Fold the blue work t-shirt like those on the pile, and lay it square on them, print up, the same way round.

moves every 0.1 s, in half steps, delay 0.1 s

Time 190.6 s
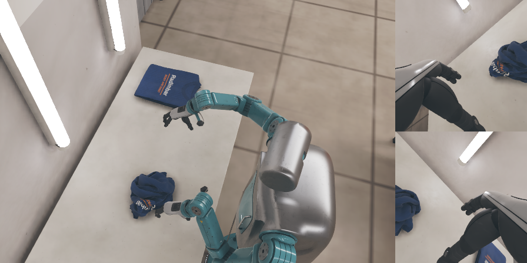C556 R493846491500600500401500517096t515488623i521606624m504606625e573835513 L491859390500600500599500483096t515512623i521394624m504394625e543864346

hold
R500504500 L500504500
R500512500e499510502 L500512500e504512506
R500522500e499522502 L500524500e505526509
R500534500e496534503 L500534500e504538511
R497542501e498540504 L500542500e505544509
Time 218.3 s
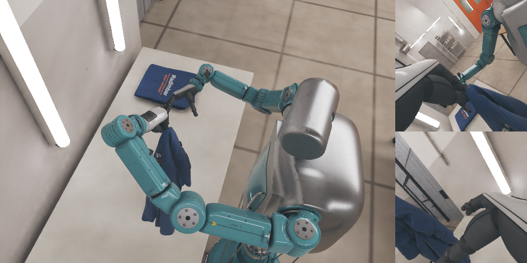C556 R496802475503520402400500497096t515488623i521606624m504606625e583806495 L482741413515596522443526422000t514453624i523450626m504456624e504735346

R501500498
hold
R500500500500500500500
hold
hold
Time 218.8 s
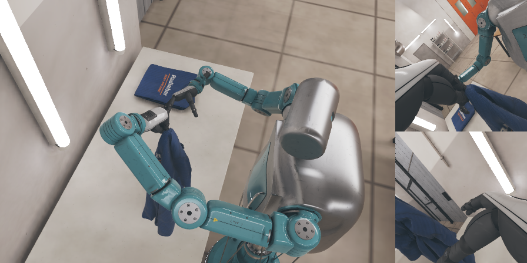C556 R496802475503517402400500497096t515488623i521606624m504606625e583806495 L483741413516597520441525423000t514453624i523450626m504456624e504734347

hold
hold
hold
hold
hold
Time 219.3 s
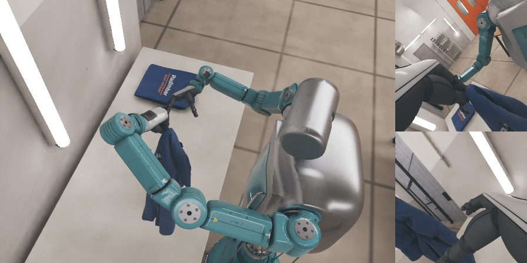C556 R496802475503517402400500497096t515488623i521606624m504606625e583806495 L483741413516597520441525423000t514453624i523450626m504456624e504734347

hold
hold
hold
hold
hold
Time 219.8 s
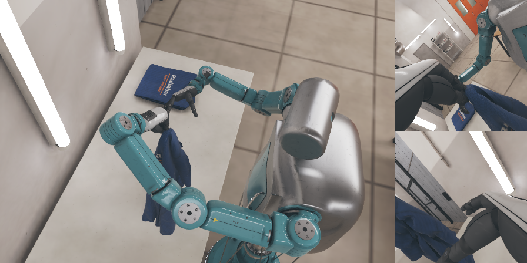C556 R496802475503517402400500497096t515488623i521606624m504606625e583806495 L483741413516597520441525423000t514453624i523450626m504456624e504734347

hold
hold
hold
hold
hold
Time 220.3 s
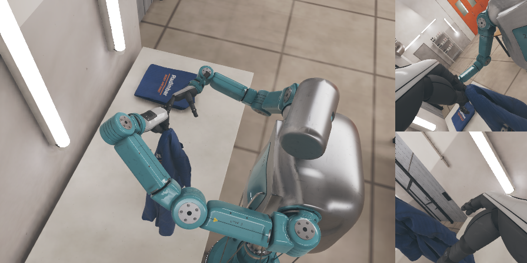C556 R496802475503517402400500497096t515488623i521606624m504606625e583806495 L483741413516597520441525423000t514453624i523450626m504456624e504734347

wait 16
R493496488502496501500t500505501i500495501m500495500
R483492472506490501500t500510501i500490501m500490500
R472490457510486503500t500511503i500493502m500494500
R466488450512484503500t500502500i500499500m500499500
R464486445514482502500t500501500i500499500m500499500
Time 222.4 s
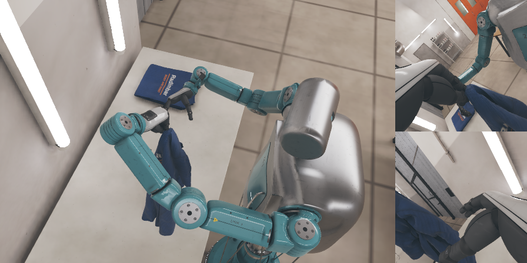C556 R491800466512524404401499487086t515497625i521598626m504599625e576804494 L483741413516597520441525423000t514453624i523450626m504456624e504734347

R463486444514482502500t500514501i500490501m500494500
R464486445514482502500t500499499i500500499m500498500
R464486445514482502500t500504500i500498500m500498500
R464486445513482504500t500514500i500492500m500494500
R464486445512482503500t500497500i500501500m500499500
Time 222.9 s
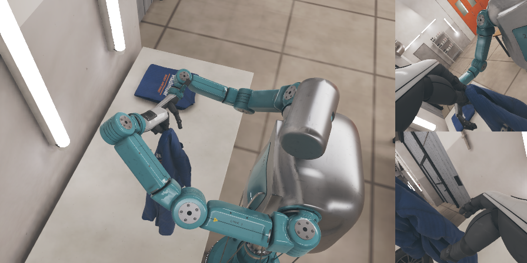C556 R482797452528536411405499470073t515505625i521592626m504595625e560798490 L483741413516597520441525423000t514453624i523450626m504456624e504734347

R471490455510486503500t500493499i500504499m500501500
R479492465508490502500
R489496481m500502500
R496498494502498501500
hold
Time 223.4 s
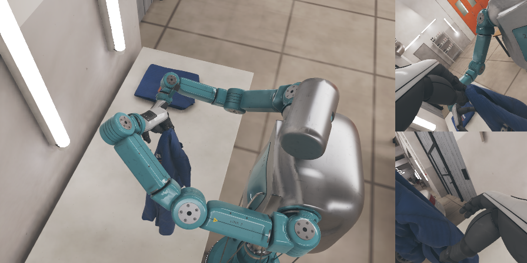C556 R477796444535542416408500462083t515498624i521596625m504596625e551794487 L483741413516597520441525423000t514453624i523450626m504456624e504734347

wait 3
Ri500499500
R495500491502498501500t500505500i500495500m500495500
R491500482502496501500
R487500472502492501500t500503500m500499500
R486502464504488502500t500513501i500490501m500496500
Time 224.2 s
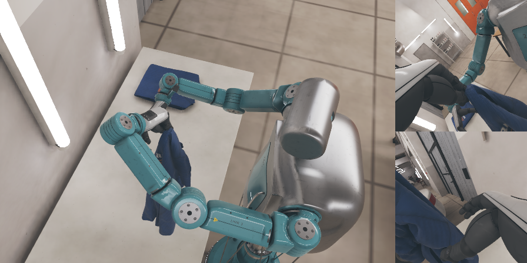C556 R476796442536543417408500460074t515502625i521591625m504592625e549792485 L483741413516597520441525423000t514453624i523450626m504456624e504734347

R487506463504488502500t500501500i500499500m500499500
R491508464504490502500
R491508467504490502500
R492508470504488502500i500502500
R494508471
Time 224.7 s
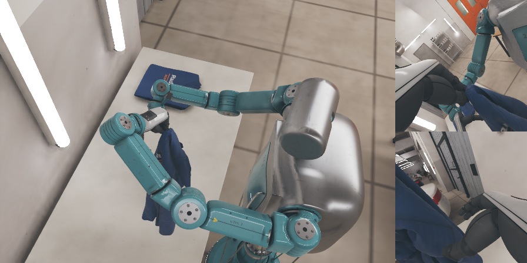C556 R473798432544546423413500450071t515504625i521590625m504591625e542788479 L483741413516597520441525423000t514453624i523450626m504456624e504734347

R500512471502496501500t500499500
R511514472
R517516475
R517516479
R515512483
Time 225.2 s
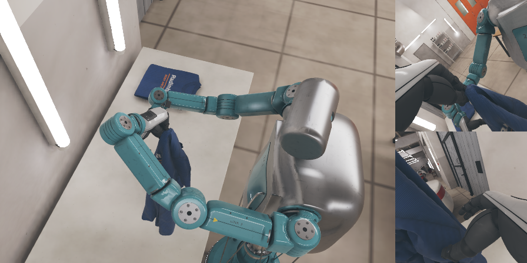C556 R475801425546547425415500447072t515503625i521591625m504591625e543792476 L483741413516597520441525423000t514453624i523450626m504456624e504734347

R509506491
hold
hold
hold
hold
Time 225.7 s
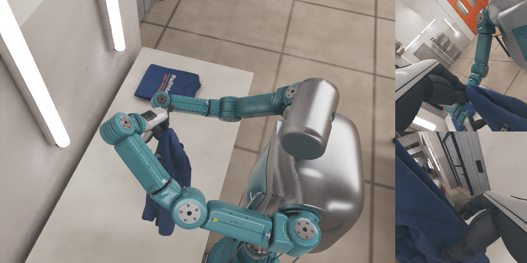C556 R477802423546547425415500447072t515503625i521591625m504591625e545793476 L483741413516597520441525423000t514453624i523450626m504456624e504734347

hold
hold
hold
hold
Rt500502500i500497500m500497500
Rt500504500i500495500m500495500
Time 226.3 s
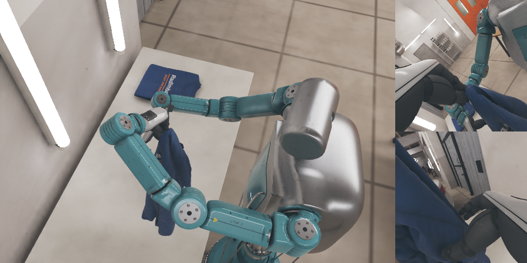C556 R477802424546547425415500447072t515503625i521591625m504591625e545793476 L483741413516597520441525423000t514453624i523450626m504456624e504734347

Rm500495500
Rt500504500i500495500m500495500
Rt500504500i500495500m500495500
Rt500504500i500495500m500495500
Rt500504500i500495500m500495500
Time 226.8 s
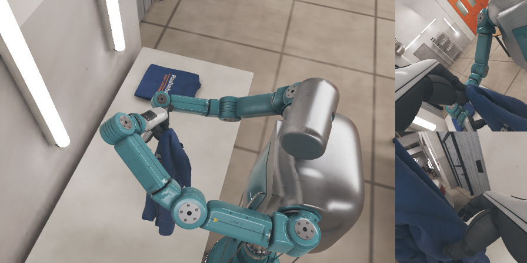C556 R477802424546547425415500447059t515509625i521583625m504583625e545793476 L483741413516597520441525423000t514453624i523450626m504456624e504734347

Rt500504500i500495500m500495500
Rt500504500i500495500m500495500
Rt500504500i500495500m500495500
Rt500504500i500495500m500495500
Rt500504500i500495500m500495500
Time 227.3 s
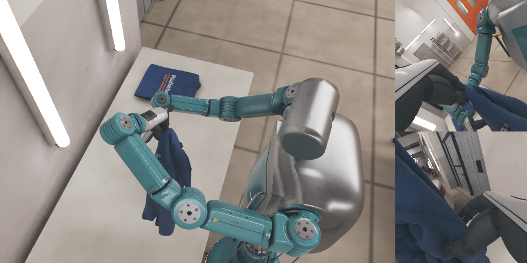C556 R477802424546547425415500447046t515514625i521575625m504575625e545793476 L483741413516597520441525423000t514453624i523450626m504456624e504734347

Rt500505500i500495500m500495500
Rt500505500i500495500m500495500
Rt500505500i500495500m500495500
Rt500505500i500495500m500495500
Rt500505500i500495500m500495500
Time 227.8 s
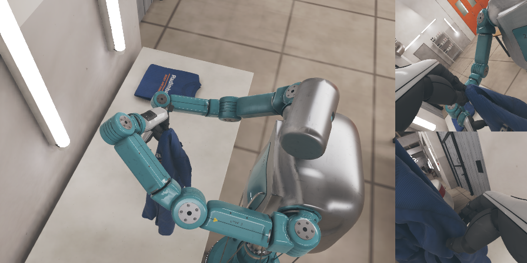C556 R477802424546547425415500447032t515521625i521568625m504567625e545793476 L483741413516597520441525423000t514453624i523450626m504456624e504734347

Rt500505500i500495500m500495500
Rt500506500i500495500m500495500
Rt500506500i500494500m500495500
Rt500506500i500494500m500494500
Rt500506500i500494500m500494500
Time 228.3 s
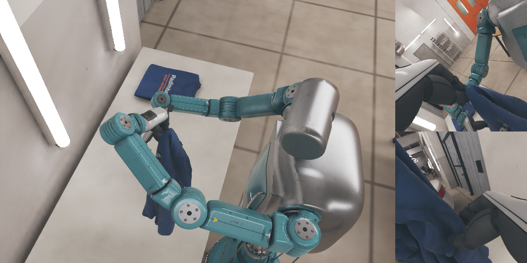C556 R477802424546547425415500447016t516529625i521560626m504560626e545793476 L483741413516597520441525423000t514453624i523450626m504456624e504734347

Rt500506500i500494500m500494500
Rt500506500i500494500m500494500
Rt499506499i500493499m500494499
Rt499506500i500493499m500494500
Rt500506500m500495500
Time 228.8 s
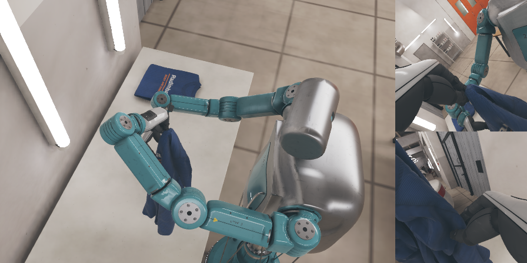C556 R477802424546547425415500447001t515536625i521552626m504551626e545793476 L483741413516597520441525423000t514453624i523450626m504456624e504734347

Rt501510497i499492497m500496498
Rt502527489i498482492m501490494
Rt505540480i496474487m501485491
Rt505543478i497473485m501483491
hold
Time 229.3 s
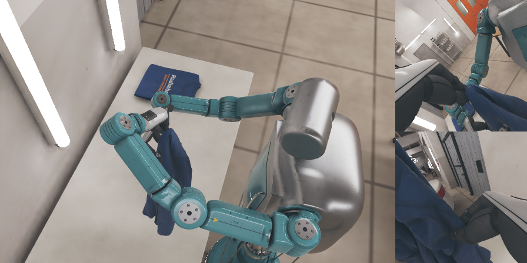C556 R477802424546547425415500447000t515536625i521549625m504551627e545793476 L483741413516597520441525423000t514453624i523450626m504456624e504734347

hold
Rt505542477
Rm502484490
hold
Rt505542478
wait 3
R505492513504504502500 L498498495501494498500
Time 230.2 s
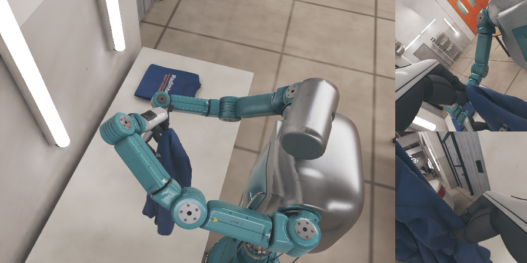C556 R477802424546547425415500447000t515536625i521550626m503550627e545793476 L483741413516597520441525423000t514453624i523450626m504456624e504734347

R510480529506510505500 L497500488502488496500e492512470
R516470541507514508500 L497500483501480494500e492516452
R519464549509518509500 L498500481500476491500
R520460552511520510500 L497502479501474489500
R518460551511518510500 L496504480503474490500
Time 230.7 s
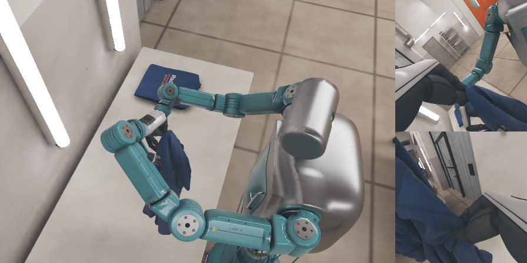C556 R480796433534555424409498458000t515536625i521550626m503550627e553796486 L482741409517596523455529415000t514453624i523450626m504456624e502739336

R518460546509518509500 L496504480503474490500
R516460541509520509500 L496504480503474490500
R516460536511520510500 L496504480500472491500
R516458532511518510500 L496504480500472491500
R514458527509518509500 L497504483503474490500
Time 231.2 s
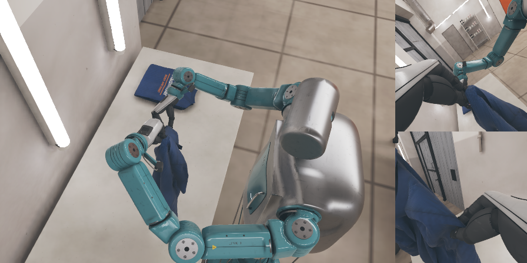C556 R483785445514565425403492475000t515537625i521550626m504550627e561795495 L481742404519594529481532407000t514454624i523449626m504457624e502745323

R513460519509520509500 L497506483503474490500
R511460514511518510500 L497506483502474487500
R510458507513516511500 L497508483501476485500
R508456506515514510500 L497510483499478484500
R509456504515514510500 L497514483500478482500
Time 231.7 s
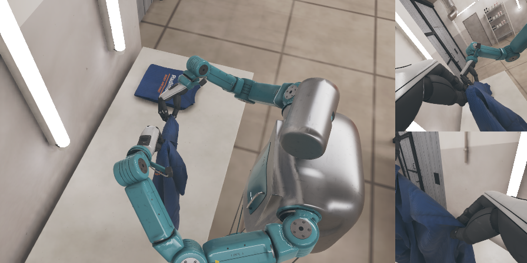C556 R486774449496573432402485490000t516537625i521550626m504550627e563791501 L480744400522591535507534406000t514454624i523449626m504457624e504750313

R509456504514514509500 L497516483500478482500
R510458503514514507500 L497518483500478482500
R510456503514514507500 L497520483502478483500e513510464
R508456502515514510500 L499522484502478483500
R508456502515514510500 L498524486500478482500
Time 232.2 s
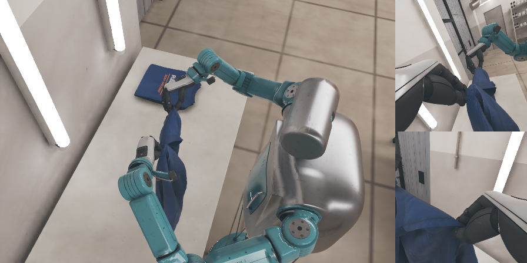C556 R487763451481581444402478501000t516537625i521550626m504550626e560784504 L480749396528587541531532411000t514454624i523449626m504457624e508753304

R508458502514514509500 L499526488500478482500
R506458501514514509500 L499526488502478483500
R507460499515514510500 L501526489502478483500
R508460497515514510500 L500526491501478480500
R508462497514514509500 L501528494502478481500
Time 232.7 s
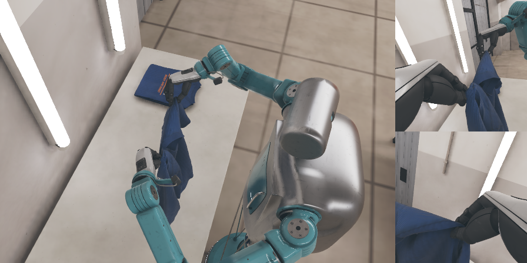C556 R489752451467585459406469510000t516537625i521550626m504549626e554775505 L480755393533581548554525420000t514453624i523449626m504457624e512757297

R507464495514514509500 L503530499504480482500
R504464491515512510500 L503532504509482482500
R504464487515510510500 L502532510511482481500
R505466480516510508500e469454490 L504534515511482481500
R502468477516510508500e474444494 L506536520510482480500
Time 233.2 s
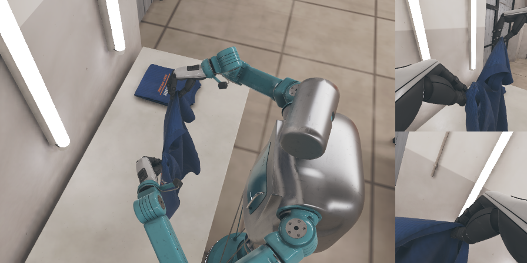C556 R490742450456586475410459516000t515537625i521550626m504548626e546765503 L481763395537571559571519433000t514453624i523449626m504457624e516763293

R501468474515510510500e478438496 L507538523509482482500
R502470472514510509500e479434492 L508542529510482483500
R502470468514510509500e477434484 L509542533511482481500
R499470464515510510500e474436476 L511542537511482481500
R499472466515510510500e479436474 L510542538510482483500
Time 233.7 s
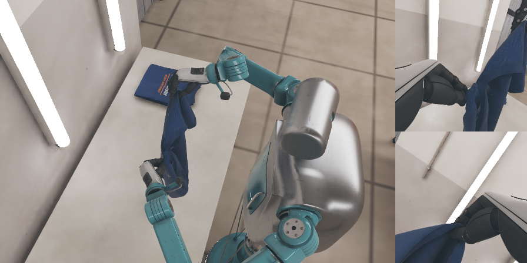C556 R490734442447585492416449518000t515537625i521550626m504548625e540748500 L483774403538558572584511447000t514453624i523449626m504457624e518770293

R499478470512508508500e483448476 L509538533510484485500
R500484478508506506500e489458481 L508528526506488487500
R502492487e494478486 L504516515503494493500
hold
R500500500500500500500 L500502500
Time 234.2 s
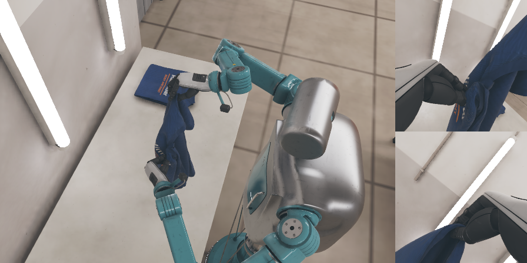C556 R490730437443582503420443519000t515537625i521550626m504548625e537739496 L484781410536549579590505457000t514453624i523449626m504457624e518775296

hold
hold
hold
hold
hold
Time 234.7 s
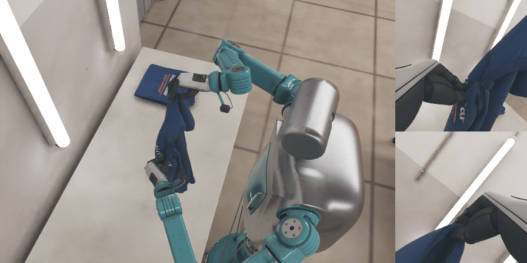C556 R490730437442582503420443519000t515537625i521550626m504548625e537739496 L484781410536549579590505457000t514453624i523449626m504457624e518775296

hold
hold
hold
hold
hold
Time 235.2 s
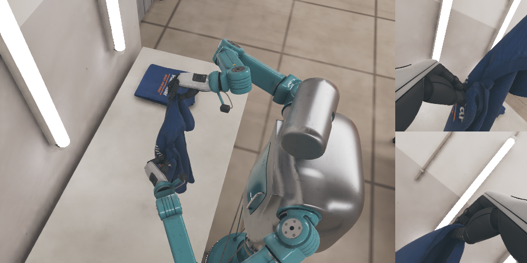C556 R490730437442582503420443519000t515537625i521550626m504548625e537739496 L484781410536549579590505457000t514453624i523449626m504457624e518775296

hold
hold
hold
hold
hold
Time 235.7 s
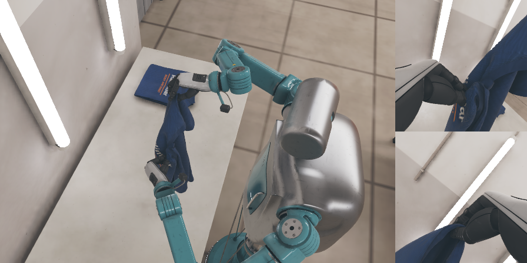C556 R490730437442582503420443519000t515537625i521550626m504548625e537739496 L484781410536549579590505457000t514453624i523449626m504457624e518775296

hold
hold
hold
hold
hold
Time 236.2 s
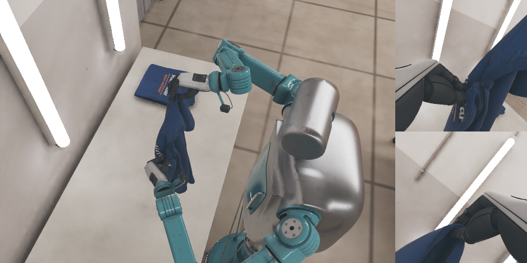C556 R490730437442582503420443519000t515537625i521550626m504548625e537739496 L484781410536549579590505457000t514453624i523449626m504457624e518775296

hold
hold
hold
hold
hold
hold
